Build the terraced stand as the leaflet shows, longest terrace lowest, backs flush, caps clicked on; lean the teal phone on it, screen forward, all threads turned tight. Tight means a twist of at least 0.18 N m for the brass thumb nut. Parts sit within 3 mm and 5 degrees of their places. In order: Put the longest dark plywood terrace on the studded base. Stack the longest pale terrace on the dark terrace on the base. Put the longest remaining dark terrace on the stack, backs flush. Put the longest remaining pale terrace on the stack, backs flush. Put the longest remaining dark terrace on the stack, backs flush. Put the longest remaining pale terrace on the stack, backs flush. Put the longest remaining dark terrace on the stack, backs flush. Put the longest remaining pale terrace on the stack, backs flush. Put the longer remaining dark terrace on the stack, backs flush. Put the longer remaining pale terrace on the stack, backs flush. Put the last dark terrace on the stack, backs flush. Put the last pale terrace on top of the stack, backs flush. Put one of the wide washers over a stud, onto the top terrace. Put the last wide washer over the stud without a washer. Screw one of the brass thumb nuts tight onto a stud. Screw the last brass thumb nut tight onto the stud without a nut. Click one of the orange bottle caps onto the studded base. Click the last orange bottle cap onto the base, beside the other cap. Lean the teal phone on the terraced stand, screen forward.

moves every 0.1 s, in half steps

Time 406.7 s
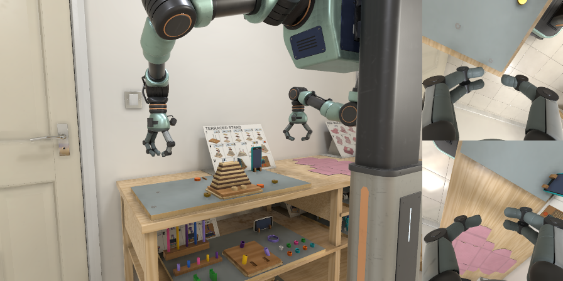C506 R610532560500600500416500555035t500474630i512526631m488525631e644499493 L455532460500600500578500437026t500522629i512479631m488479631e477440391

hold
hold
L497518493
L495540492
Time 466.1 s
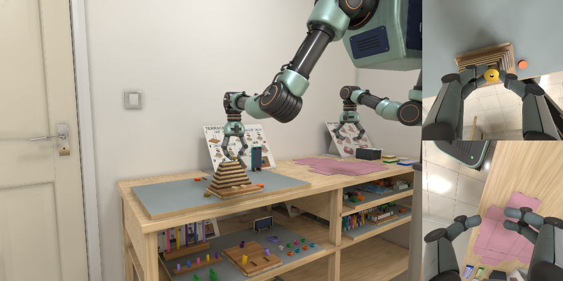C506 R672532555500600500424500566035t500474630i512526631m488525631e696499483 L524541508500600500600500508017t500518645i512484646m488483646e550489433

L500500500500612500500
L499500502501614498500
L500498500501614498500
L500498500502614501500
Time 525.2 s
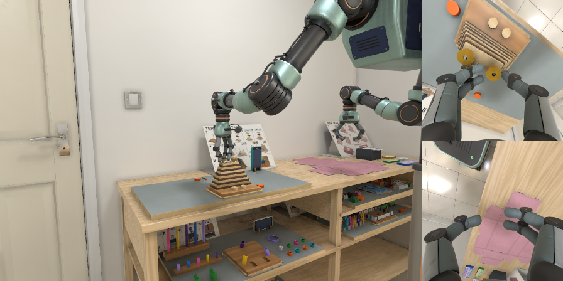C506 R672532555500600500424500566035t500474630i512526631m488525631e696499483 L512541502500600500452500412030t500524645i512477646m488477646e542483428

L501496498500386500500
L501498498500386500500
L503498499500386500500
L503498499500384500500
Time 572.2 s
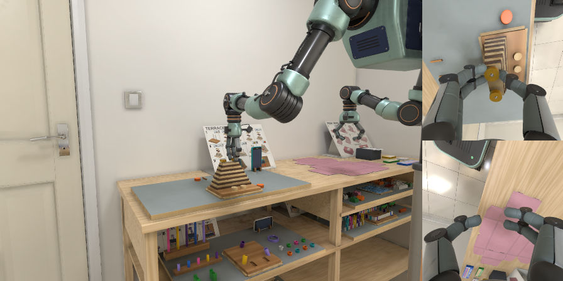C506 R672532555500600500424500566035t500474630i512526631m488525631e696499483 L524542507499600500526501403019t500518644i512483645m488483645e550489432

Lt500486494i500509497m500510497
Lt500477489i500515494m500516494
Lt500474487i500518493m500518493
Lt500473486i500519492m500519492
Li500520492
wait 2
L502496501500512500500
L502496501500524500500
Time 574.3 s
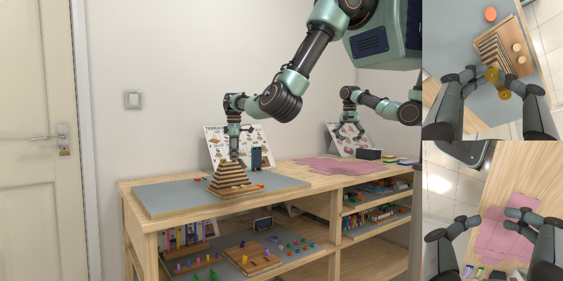C506 R672532555500600500424500566035t500474630i512526631m488525631e696499483 L524542507500600501489501401016t500517644i512484645m488484645e550489432

L502496501499512502500
L502496501500522500500
L503496499500524500500
L503496499500524500500
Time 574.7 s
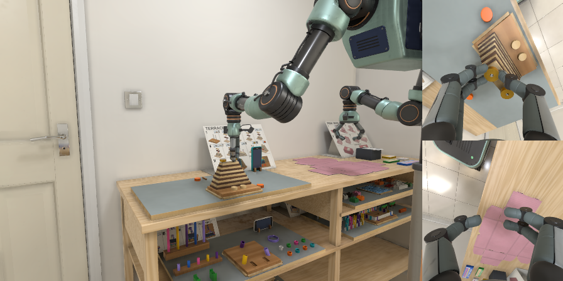C506 R672532555500600500424500566035t500474630i512526631m488525631e696499483 L524542507500600500477500403016t500517644i512484645m488484645e550489432

hold
L502496501500506500500
hold
hold
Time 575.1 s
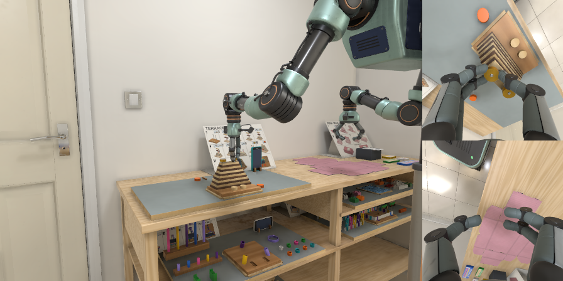C506 R672532555500600500424500566035t500474630i512526631m488525631e696499483 L524542507500600500471500404016t500517644i512484645m488484645e550489432

L503496499500496500500t500479491i500514495m500515494
L503496499502492501500t500493498i500505499m500505499
L503498499502494501500t500501500i500499500m500499500
Lt500502500i500498500m500498500
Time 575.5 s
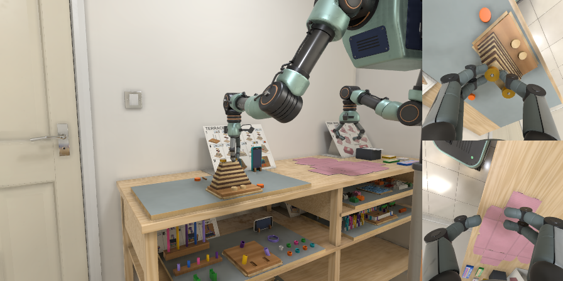C506 R672532555500600500424500566035t500474630i512526631m488525631e696499483 L524542507500600501475501403020t500520645i512483645m488483646e550489431

Lt500502500i500497500m500497500
Lt500501499
L501498498
hold
hold
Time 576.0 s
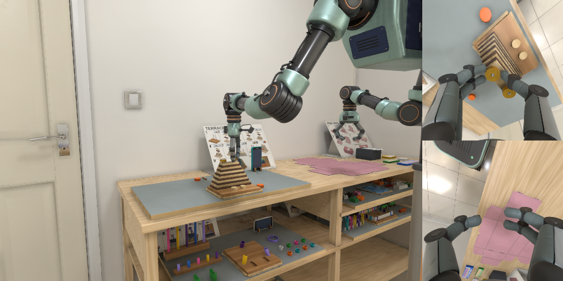C506 R672532555500600500424500566035t500474630i512526631m488525631e696499483 L524542507500600501475501403024t500522644i512481645m488481646e550489432

Lt500499500
L507492499500498500500
L519484498498496499500
L538496498498492499500t500502500i500498500m500498500
L563526497500488500500
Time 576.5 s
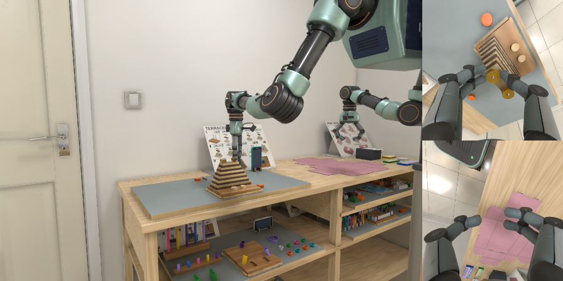C506 R672532555500600500424500566035t500474630i512526631m488525631e696499483 L528541507500600500478500402025t500522644i512480645m488480646e552490432

L580554496500486500500t500503500i500496500m500496500
L585564494499486502500t500502501i500496501m500496501
L580566496499488502500t500502501
L574568498500488500500t500502501i500498501m500498501
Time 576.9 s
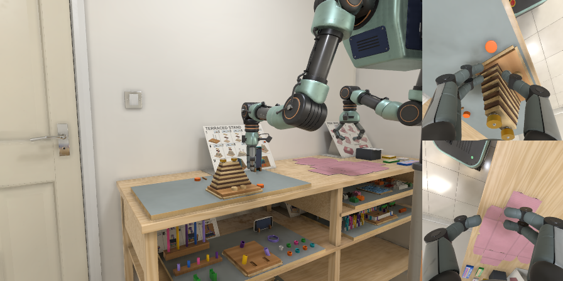C506 R672532555500600500424500566035t500474630i512526631m488525631e696499483 L544554507500600500488500401032t500525645i512476646m488476646e570497431

L552560498500488500500
L528548498500490500500i500499500m500499500
L511532496
hold
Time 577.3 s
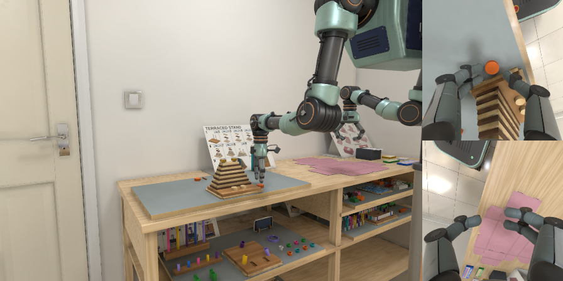C506 R672532555500600500424500566035t500474630i512526631m488525631e696499483 L552565506500600499495499400034t500526645i512475646m488475647e578499432

hold
hold
hold
L500504500
L500510500
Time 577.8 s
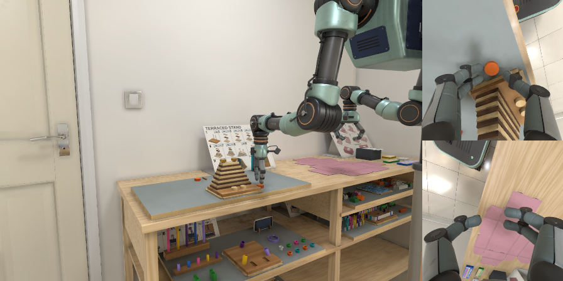C506 R672532555500600500424500566035t500474630i512526631m488525631e696499483 L552566506500600500494500400034t500526645i512475646m488475647e578499432

L500516500
L501520498
L501518498
L501512498
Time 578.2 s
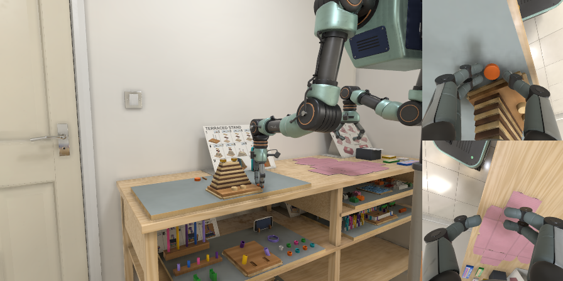C506 R672532555500600500424500566035t500474630i512526631m488525631e696499483 L552570506500600500495500400034t500526645i512475646m488475647e579499433

L501506498
hold
hold
Lt500496500i500504500m500504500
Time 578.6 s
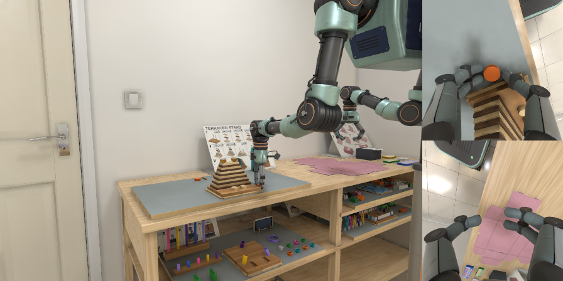C506 R672532555500600500424500566035t500474630i512526631m488525631e696499483 L552571506500600500494500400034t500526645i512475646m488475647e579499433

Lt500495500m500505500
Lt500495500i500505500m500505500
Lt500495500i500505500m500505500
Lt500495500i500505500m500505500
Lt500499500i500501500m500501500
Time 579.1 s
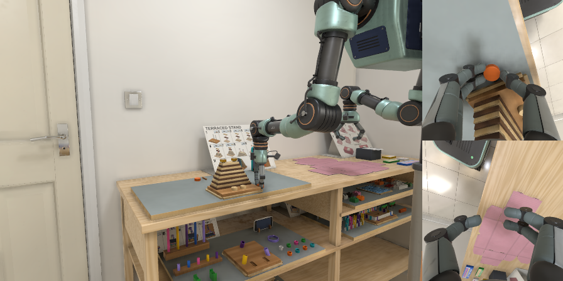C506 R672532555500600500424500566035t500474630i512526631m488525631e696499483 L552571506500600500494500400023t500521646i512480647m488480647e579499433

Lt500489496i500508497m500508497
Lt500479490i500516494m500516493
Lt500472485i500521491m500522490
Lt500474486i500521491m500521491
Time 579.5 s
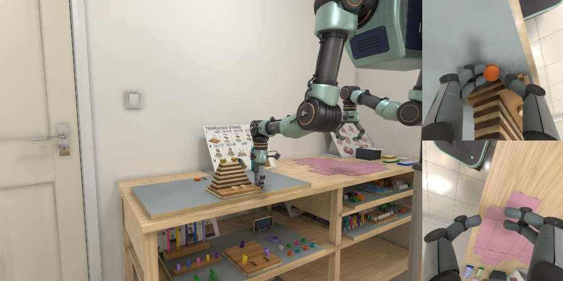C506 R672532555500600500424500566035t500474630i512526631m488525631e696499483 L552571506500600500494500400020t500518644i512481646m488482646e579499433

Lt500474487i500522491
hold
Li500523491
L501494498
L501480498501508498500
L499464497501518498500
